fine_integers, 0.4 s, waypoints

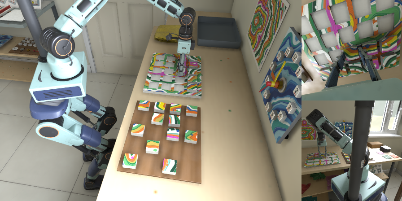R 594 29 40, -1 -1 -100, 34 94 -1, 51. Camera 270 -843 712, 13 70 -70, 98 -18 -1
59444,2911,4002,-5368,-30872,163,5083

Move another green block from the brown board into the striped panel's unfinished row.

59097,2086,7143,-5365,-30880,160,5780
